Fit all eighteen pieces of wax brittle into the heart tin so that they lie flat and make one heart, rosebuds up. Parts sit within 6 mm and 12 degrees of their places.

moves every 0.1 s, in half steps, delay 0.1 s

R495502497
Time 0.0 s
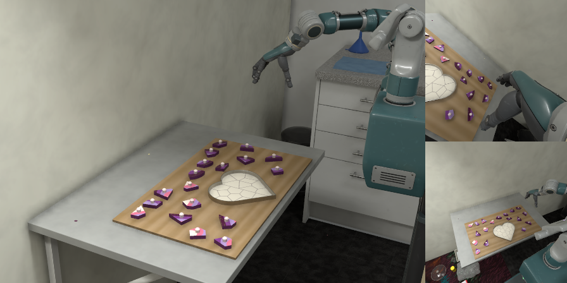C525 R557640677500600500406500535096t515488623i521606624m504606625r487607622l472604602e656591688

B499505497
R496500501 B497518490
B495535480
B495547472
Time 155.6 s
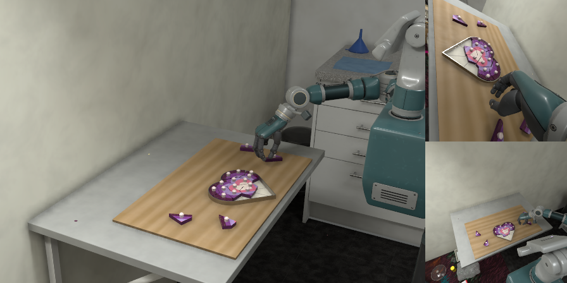C525 R558701670500600499406499466013t515533624i524562626m506561626r490540566l479539559e656643681

R530516581
R519518553502502499500
R510516532
R503512513
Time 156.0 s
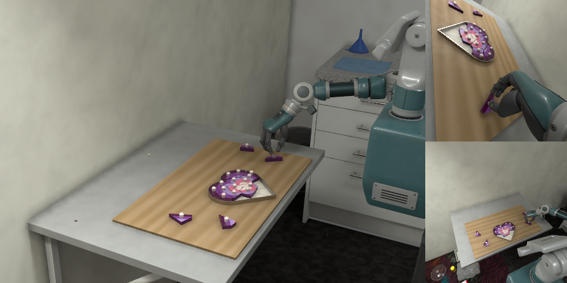C525 R564703684500600500406500467014t515532624i524561626m506562626r490540566l479540559e659643680

R498508506
hold
hold
hold
R498512501
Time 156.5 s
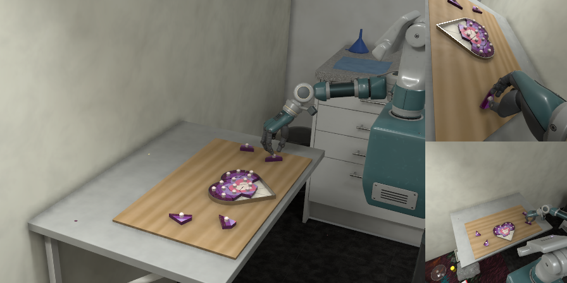C525 R564704685500600501406501467014t515532624i524561626m506562626r490540566l479540559e659643680

R498520501498502499500
R498524501
R498518501
R498514499
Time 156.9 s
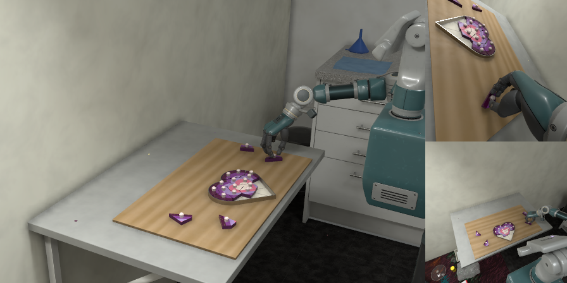C525 R564708685501600500405500468014t515532624i524561626m506562626r490540566l479540559e658644680

R498510499t500501501i500495500m500497500
Rt500503501i500493500m500494500
Rt500504500i500493499
Rt500506500i500493499
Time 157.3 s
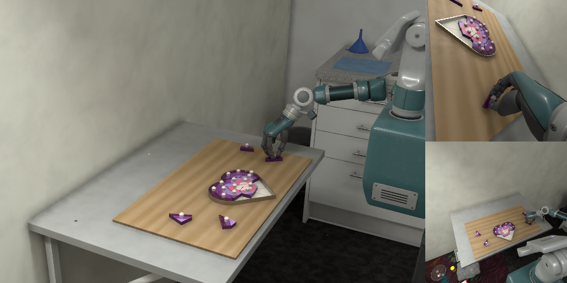C525 R564708685500600500405500468008t515534625i524555626m506557626r490540566l479540559e658644680

Rt500503499i500497499m500499499
Rt500507498i499496499m500497498r500500499l500500499
Rt500509497i498496498m500495498r500500497l501500497
R498506501m500495498
Rt501510497i499495498m500495498r500500497
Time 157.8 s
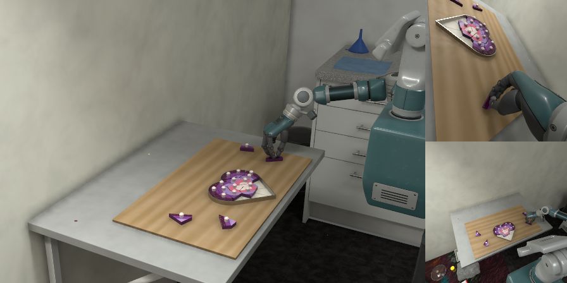C525 R565708685500600500405500468005t515535624i523554626m506557626r490540563l479540557e658644680

R498504501t501509497r500500497l500500498
R498500501
R498494501r500500497l500500498
R496484501
R493472494r500501497l500501498
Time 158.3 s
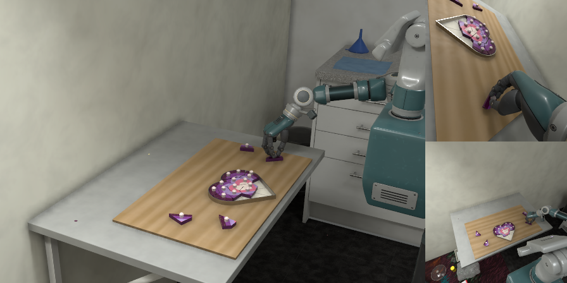C525 R565707685500600500405500468005t515535624i524554625m507557625r490540560l479540555e659644680

R490464485501498498500
R479466461l500501498
R468476435500496500500r499501498l500501498
R458490404500494500500
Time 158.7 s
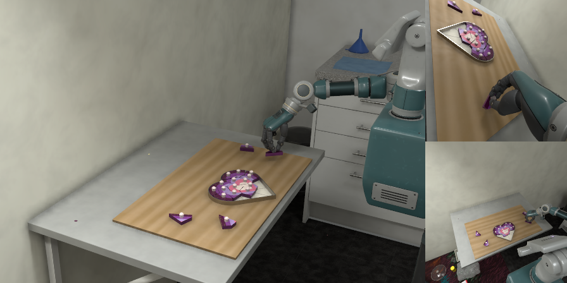C525 R562700680501600500406501467005t515535624i524554625m507557625r490541558l479541552e657643680

R449496383500492500500
R444500371500492500500r500502499e478488506
R442502370500492500500e462484509
R444502371500494500500
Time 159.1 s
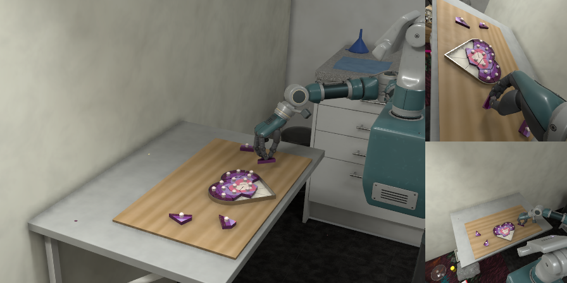C525 R552699656501600501407501462005t515535624i524554625m507557625r490543556l478542551e646642682

R444504371500494500500
R444502371499492502500
R445502373498492501500
R451506389498494499500
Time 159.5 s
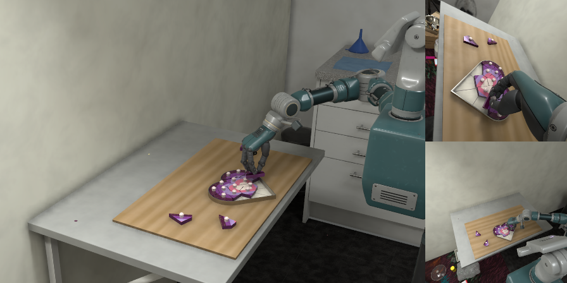C525 R543699633500600501409501458005t515535624i524554625m507557625r490543556l478542551e631644683

R460512410500496500500e435500487
R472522441
R483526464500498500500
R492522485
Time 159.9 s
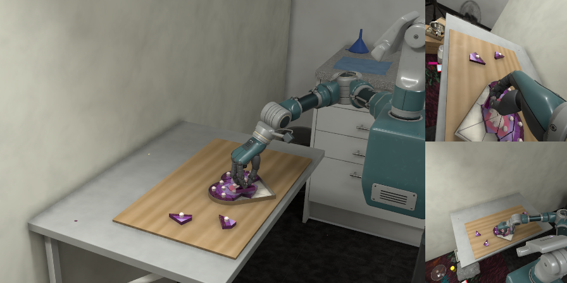C525 R535702613500600501411501455005t515535624i524554625m507557625r490543556l478542551e612647679

R493512496
hold
hold
hold
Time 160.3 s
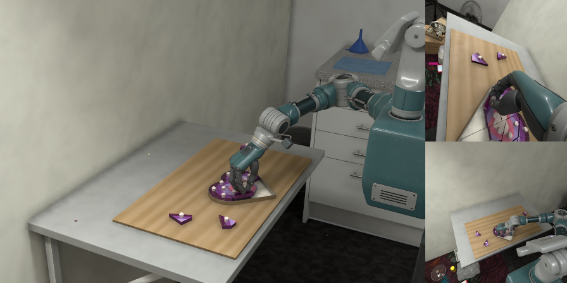C525 R534703612500600501411501455005t515535624i524554625m507557625r490543556l478542551e611647679

R496502499500502500500t502509498m499494498
R495504497499504502500
R495506497501504502500
R495510497
R496512499501502498500
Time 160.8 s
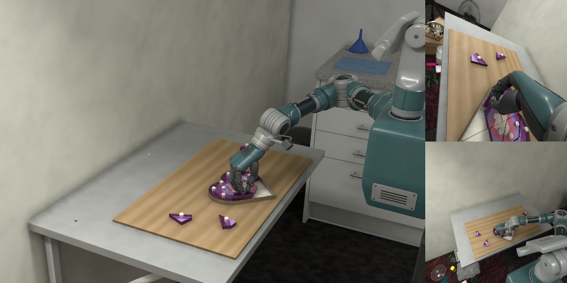C525 R534704611499600501410500457005t516535625i524554625m506556626r490543556l478542551e611648679

R496514501
R495514503
R496502499
R498502499
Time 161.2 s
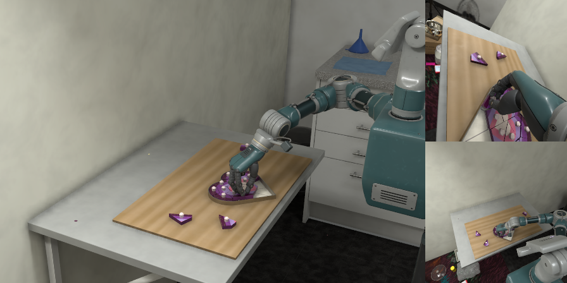C525 R534705611500600501409500458004t516535625i524553625m506556626r490543556l478542551e611648678

hold
hold
Rt500509497m500495497
hold
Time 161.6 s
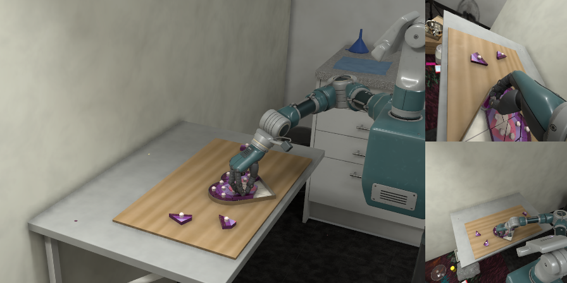C525 R534705611500600501409500458004t516535625i524553625m506556626r490543556l478542551e611648679

R496502501
R496498501
R496494501
R496492501
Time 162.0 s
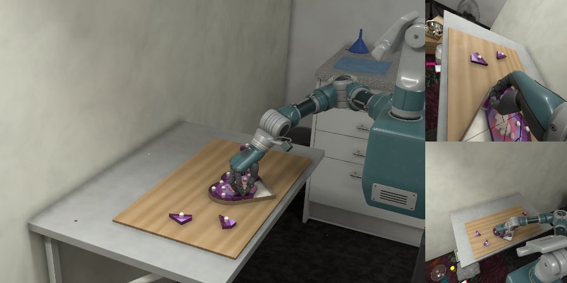C525 R534704611500600501409500458004t516535624i524553625m506556625r490543556l478542551e611648679

hold
R496500499
R496502499
hold
hold
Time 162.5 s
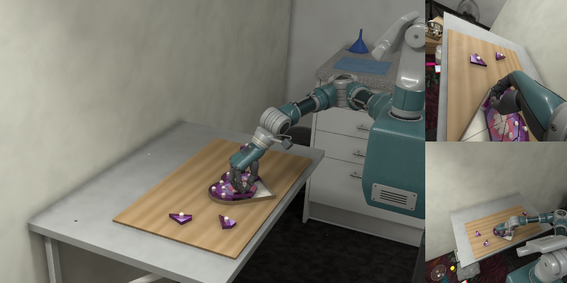C525 R534703611500600501409500458004t516535624i524553625m506556625r490543556l478542551e611648679

hold
R496504501502494501500t499509497i499496499
R496508499506484500500
R496512499509480498500
R496514499
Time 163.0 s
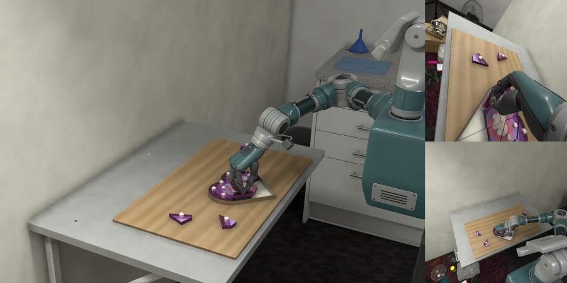C525 R534704611500600505413502450004t515535624i524553626m506556625r490543556l478542551e610647678

R496514501
R496514501
R496514501
R494514500
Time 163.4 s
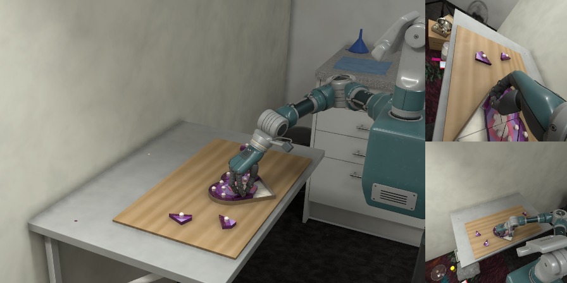C525 R534706611500600505414503449004t515535624i524553626m506556625r490543556l478542551e610648678

R494512500
hold
hold
hold
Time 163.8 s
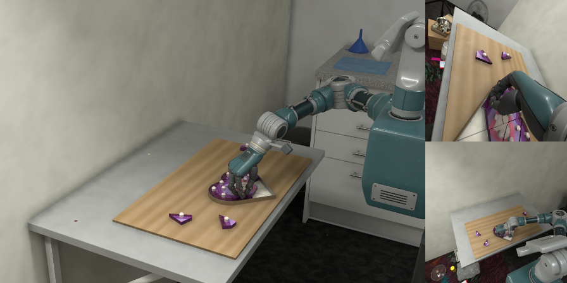C525 R533707611500600505414503449004t515535624i524553626m506556625r490543556l478542551e609649678

R498504499t500505499i499498499m500497499
R498506499t500501500i500499500m500499500
R496506501t500499500i500501500m500501500
R496506501t500499500i500502500m500502500
Rt500498500i500503500m500503500
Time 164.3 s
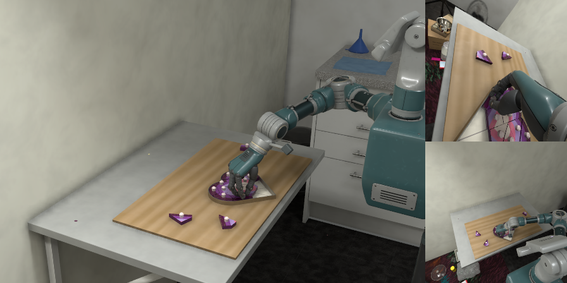C525 R534707611500600505414502449006t515534625i524553626m506557626r490543556l478542551e609649678

R496502499t500498499i500504500
R496494501t500494499i500512500m500506499r500499502l500499502
R496484501i501513500r500498506l500499503
R496476507500502500500t500498500i500507500m500504500r500499504l501497504
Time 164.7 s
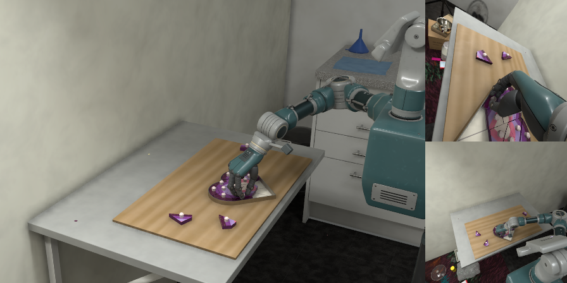C525 R534707611500600505414503449013t515531624i524558625m506561625r490543556l478541552e609649678

R498474516500504500500i500501500r500497504l501499505
R500480539500510500500r500498504l500500503
R502486563498518499500t500503500i500498500m500497500r500499505l500500504
R502494592498526499500i499499500m500499500e582480520
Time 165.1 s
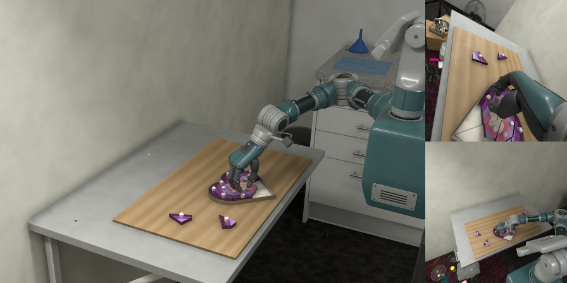C525 R534701617500600505412502453021t515529624i524565625m506565625r490539563l478540557e615646680

R503500613498530501500t500506499i499498500m500497499r500501500l501500500e596478520
R504504623499532502500t500499500i500499500m501500500r500500501l500500501
R506504624500534500500t500502499i500498499m500498499r500501500l501500500
R506502622500534500500t500499501i500499500m500499500r500500501l500500501
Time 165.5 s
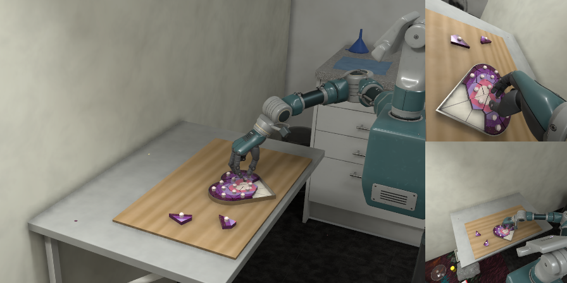C525 R536701636500600504405501470015t515533624i523563625m506562625r490540565l479539559e626644682

R506502624498534499500t500502500
R506504624498534499500t500505499i500498500m500498499r500500498l500500498
R506504624500534500500t500499500i500499500m500500501r500500501l501500500
R506504624500534500500t500498501m500501501r500500501
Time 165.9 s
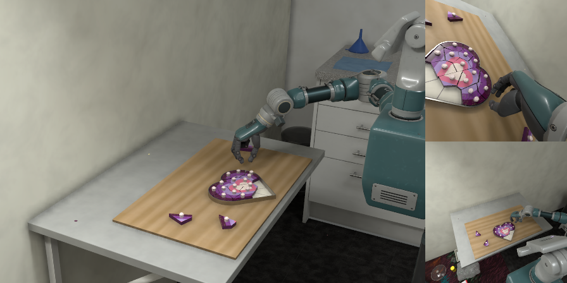C525 R538701661500600502400500494013t515534624i523562625m506561625r490540565l479539559e636644683

R506502624500534500500l500500501e554486498
R506502624500534500500e546486498
R506504622500532500500e544490497
R506512609500530500500e538496498
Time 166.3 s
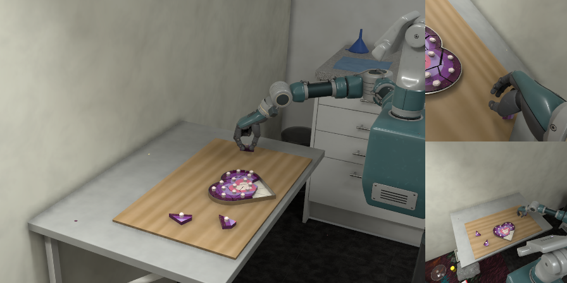C525 R540700689500600501402500521015t515532625i523561625m506562626r490540566l479539560e640643683

R503518590500524500500e532496498
R501518558500516500500
R499518533500510500500
R498512514
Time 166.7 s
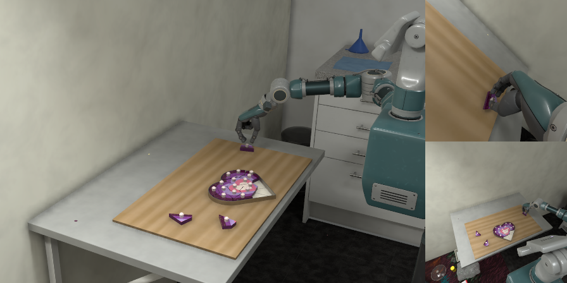C525 R542703705500600500406500535015t515532625i523561625m506562626r490540566l479539560e639644683

R496506507
hold
hold
hold
R496512501
